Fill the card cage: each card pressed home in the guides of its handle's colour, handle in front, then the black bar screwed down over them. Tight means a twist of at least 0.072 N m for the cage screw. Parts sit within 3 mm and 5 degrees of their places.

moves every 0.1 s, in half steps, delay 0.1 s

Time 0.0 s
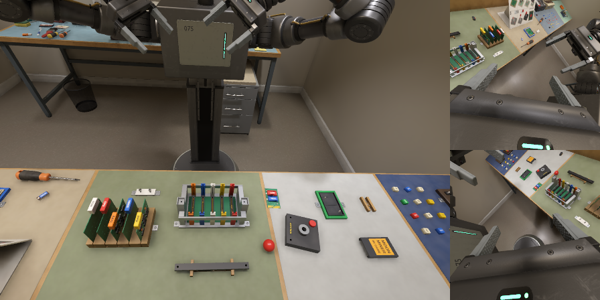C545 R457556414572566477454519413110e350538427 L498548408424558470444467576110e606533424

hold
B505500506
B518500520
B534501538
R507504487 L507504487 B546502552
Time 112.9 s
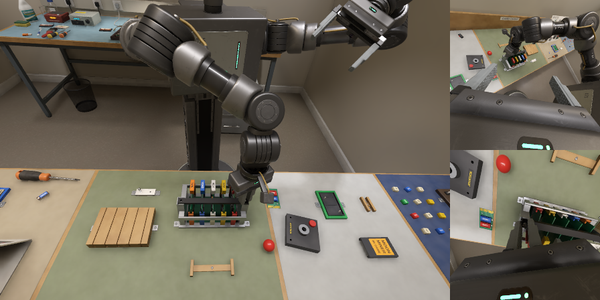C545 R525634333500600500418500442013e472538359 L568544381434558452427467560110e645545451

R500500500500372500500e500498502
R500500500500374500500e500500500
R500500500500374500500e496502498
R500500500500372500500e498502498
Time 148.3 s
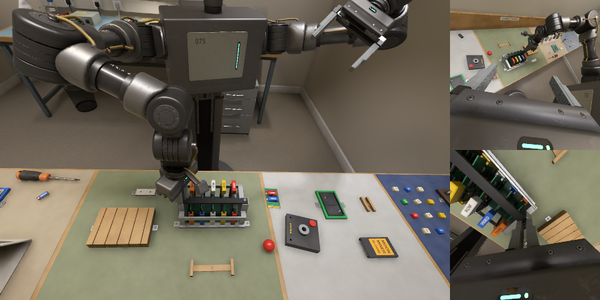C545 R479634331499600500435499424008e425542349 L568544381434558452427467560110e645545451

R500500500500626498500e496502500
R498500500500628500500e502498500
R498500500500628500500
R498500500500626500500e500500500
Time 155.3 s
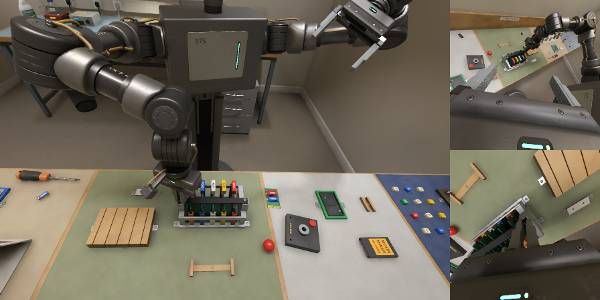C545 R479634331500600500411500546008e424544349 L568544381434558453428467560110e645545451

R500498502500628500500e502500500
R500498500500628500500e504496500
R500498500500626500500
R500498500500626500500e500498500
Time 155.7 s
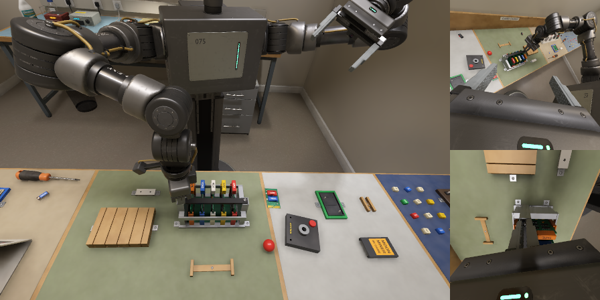C545 R479634331500600500482500598008e424543349 L568544381434558453428467560110e645545451

R500498500500626500500e500492502
R500498500500626500500
R498498500500628500500
R498498500498620500500e500500500
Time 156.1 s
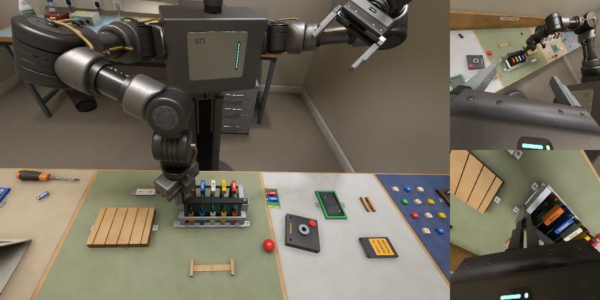C545 R479634331500600500565500576008e424543349 L568544381434558452427467560110e645545451

R498498500498578500500
Re504488502
hold
R498498500500500500500
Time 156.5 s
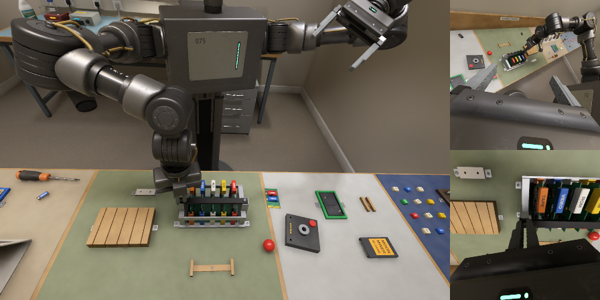C545 R479634331500600499596500528008e424543349 L568544381434558452427467560110e645545451

hold
R500498500500478500510
R500498500500436500506
R500498500500400500500e508482505
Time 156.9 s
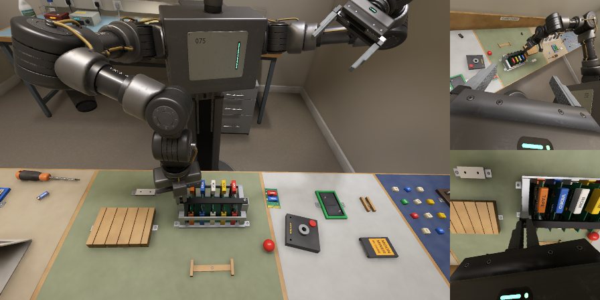C545 R479634331500600500594500533008e424543349 L568544381434558452427467560110e645545451

R500498500500380500500
R500500502500374502500e511476507
R500500502500372502500
R500500500500374500500e511476507
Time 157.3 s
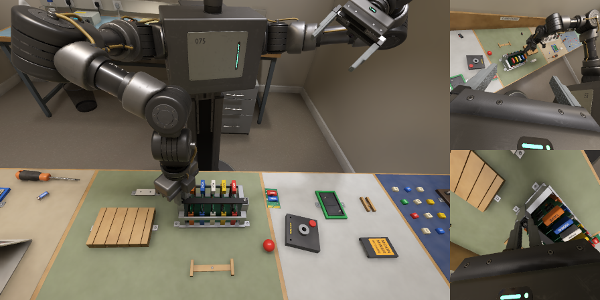C545 R479634331500600499544501590014e426539350 L568544381434558452427467560110e645545451

R500500500502374500500
R498500500500372500500e504492502
R500500500500372500500
R500500500500372500500e500500500
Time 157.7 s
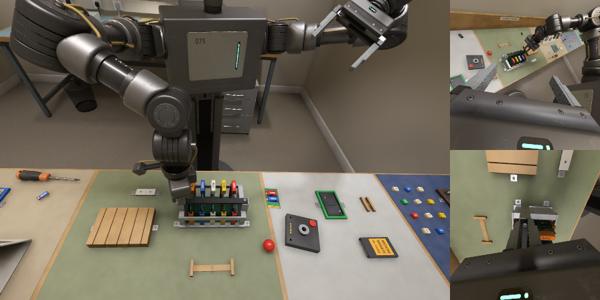C545 R479634331500600500448500585014e427535351 L568544381434558452428467560110e645545451

R500500500500372500500e498500500
R498500500500374500500
R500500500500374500500e498506498
R500500502500372500500
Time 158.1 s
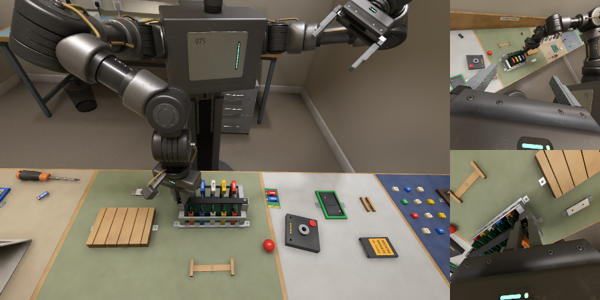C545 R479634331500600500403500523014e427535351 L568544381434558452427467560110e645545451

R500502502500374500500e500502500
R500498500500372500500
R500498500500374500500e502498500
R500500500500374500500e498504498
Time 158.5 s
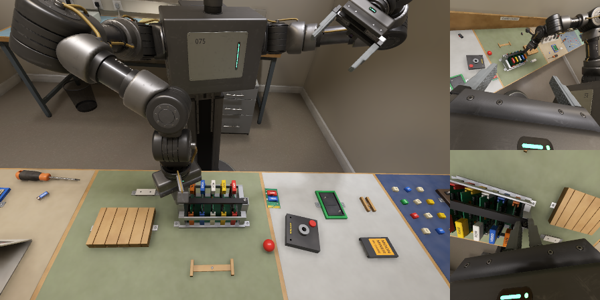C545 R479634331500600500421500438014e428535351 L568544381434558452427467560110e645545451

R500502500500374500500
R498502500500372500500e498502500
R498498500500372500500
R500500500500398500500
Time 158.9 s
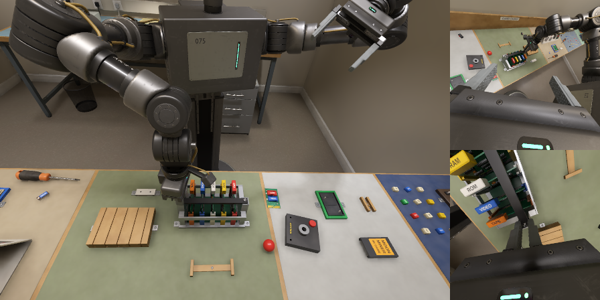C545 R479634331500600500498500400014e428535351 L568544381434558452427467560110e645545451

R500498500500448500500
R500500500500484500500
R500500500
R500500500
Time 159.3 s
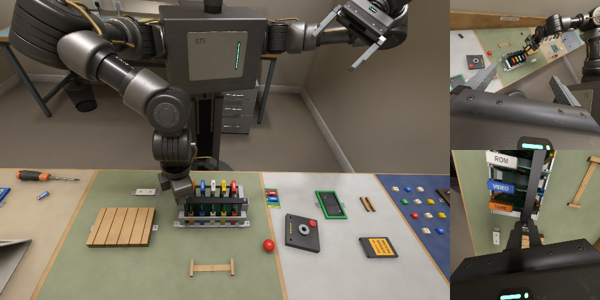C545 R479634331500600500544500410014e428534351 L568544381434558452427467560110e645545451

R500498500500502500486
hold
R500500500500500500500
hold
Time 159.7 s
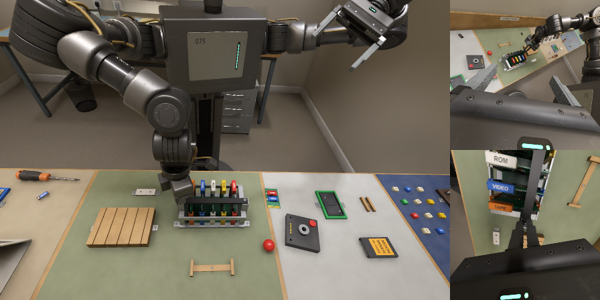C545 R479634331500600500543500410008e428534351 L568544381434558452427467560110e645545451

R500500500500506500500
R500500500500534500500
R500500500500568500500
R500500500500600500500
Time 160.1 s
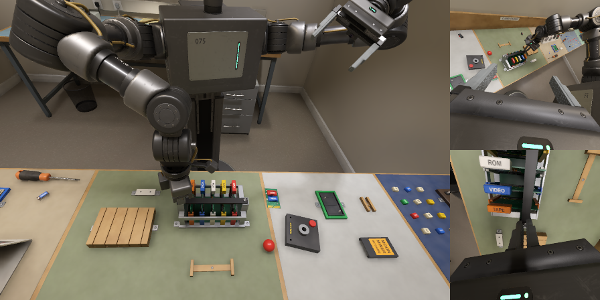C545 R479634331500600500529500404008e428535351 L568544381434558452427467560110e645545451

R500500500500618500500
R500500500498624500500
R500500500498626500500
R500500500498628500500e490518495
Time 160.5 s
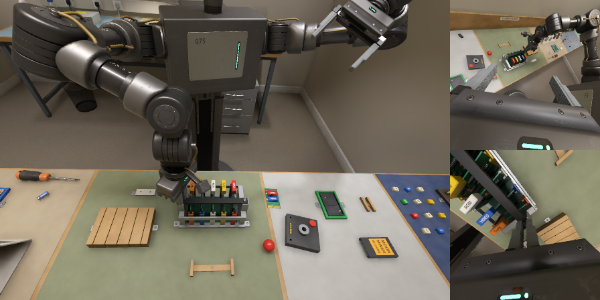C545 R479634331499600500450499414008e426539350 L568544381434558452427467560110e645545451

R500500500500628500500
R500500500500626500500
R500500500500628500500e496502500
R498500500498628500500
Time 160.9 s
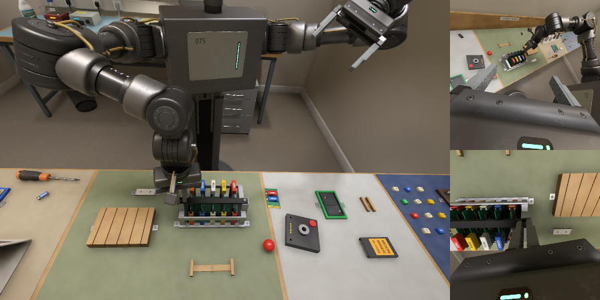C545 R479634331499600500401499486008e425543349 L568544381434558452427467560110e645545451

R498500500498626500500e496496502
R498500500500626500500e500492502
R498500500500626500500
R498500500500628500500e500500500
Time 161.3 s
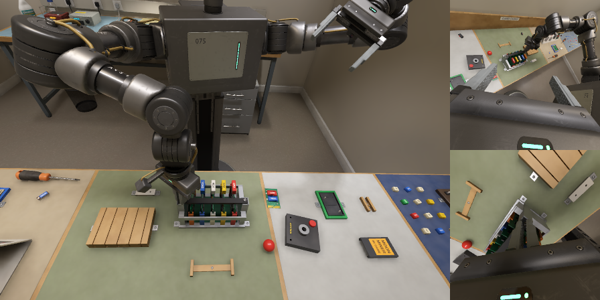C545 R479634331500600500427500569008e424543349 L568544381434558452428467560110e645545451

R498498500500626500500e504498500
R498498500500626500500
R498498500500628500500e504498500
R498498500500628500500e502492502
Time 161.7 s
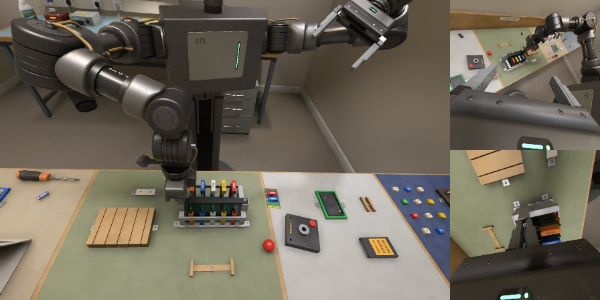C545 R479634331500600500508500600008e424544349 L568544381434558452427467560110e645545451

R498498500500628500500
R500498500500626500500e500498500
R500498500500618500500
R500498500498578500500e502498500
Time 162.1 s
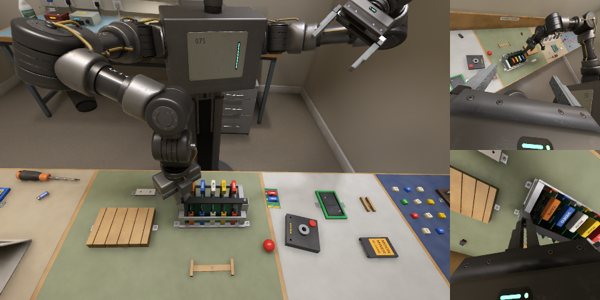C545 R479634331500600500582500557008e424544349 L568544381434558453428467560110e645545451

R498500500498534500500
hold
hold
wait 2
R498500500502500500510
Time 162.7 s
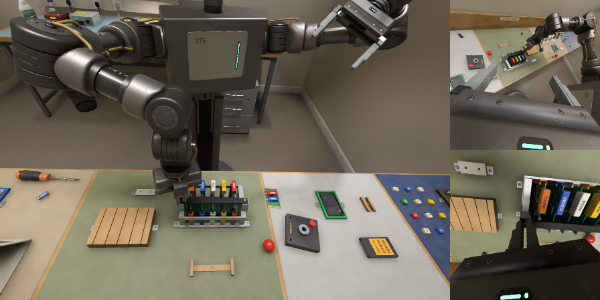C545 R479634331500600499594500535007e424543349 L568544381434558452427467560110e645545451

R498500500500500500508
hold
hold
hold
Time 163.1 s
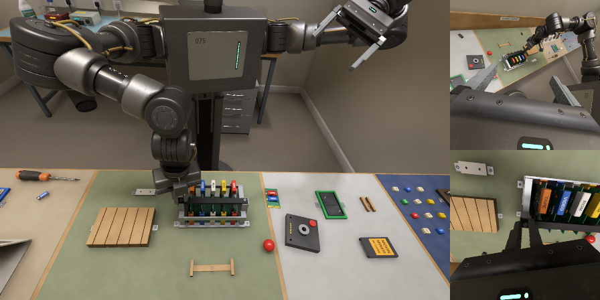C545 R478634331500600499594500535015e424543349 L568544381434558452427467560110e645545451

hold
R502500502500464500500
R502500502500426500500
R500498500500396500500e510480505
R500498500500382502500
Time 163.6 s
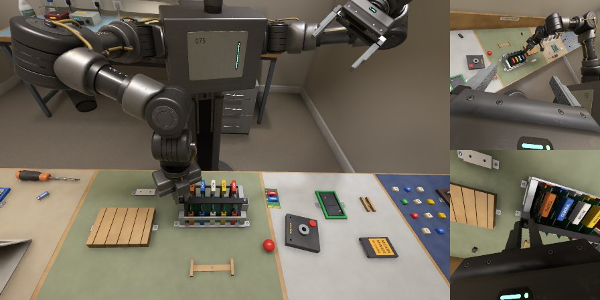C545 R479634331500600499582500557015e424543349 L568544381434558452428467560110e645545451

R500500500500374502500
R500500502502380500500e512482505
R500500500502422500500
R498498500500468500500
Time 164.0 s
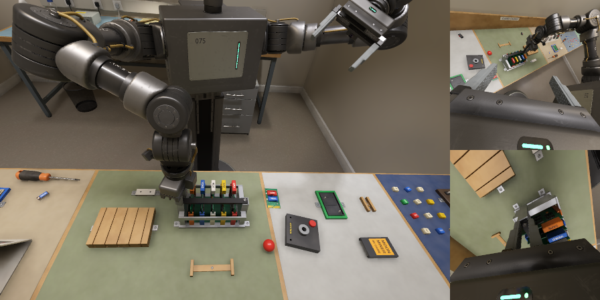C545 R479634331500600500513500599015e426539350 L568544381434558452427467560110e645545451

hold
hold
R500500500
R500500500500500500484
hold
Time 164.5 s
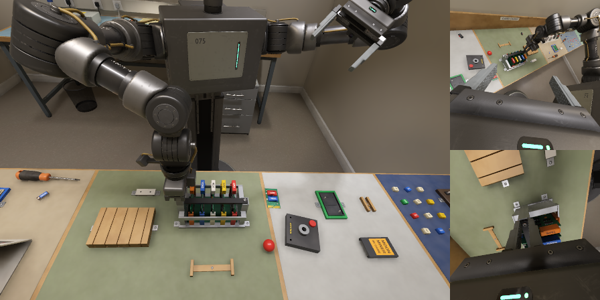C545 R478634331500600500499500600015e426538350 L568544381434558452427467560110e645545451

hold
hold
hold
hold
R500500500500514500500
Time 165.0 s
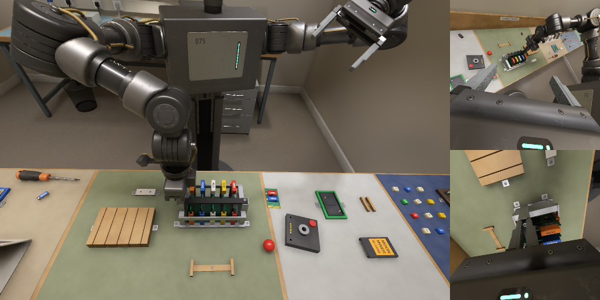C545 R479634331500600500499500600007e426538350 L568544381434558452427467560110e645545451

R500500500500536500500
R500500500500552500500
R500500500500558500500
R500500500500494500500
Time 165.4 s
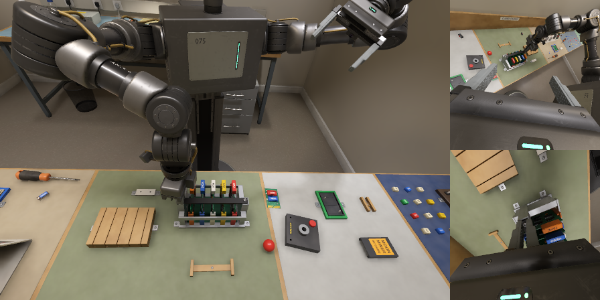C545 R479634331500600500519500598007e426539350 L568544381434558452427467560110e645545451

hold
hold
hold
hold
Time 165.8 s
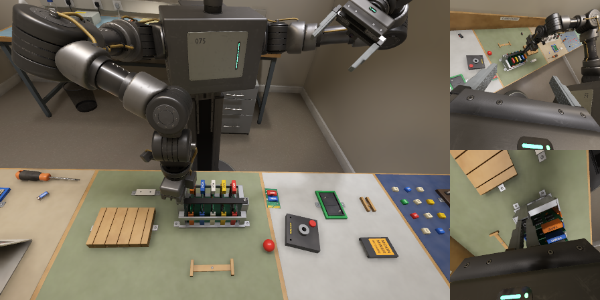C545 R479634331500600500517500599007e426539350 L568544381434558452427467560110e645545451

hold
R500500500500500500510
R500500500500500500509
hold
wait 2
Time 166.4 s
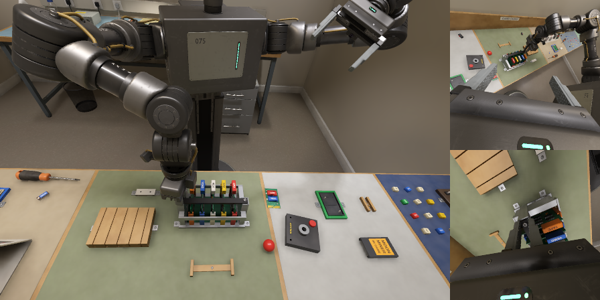C545 R479634331500600500517500599016e426539350 L568544381434558452427467560110e645545451

hold
R500486500500498500500
R506472501500494500500
R528468502500478500500
R556474503500456500500e554474507
R584486503500434500500e584478507
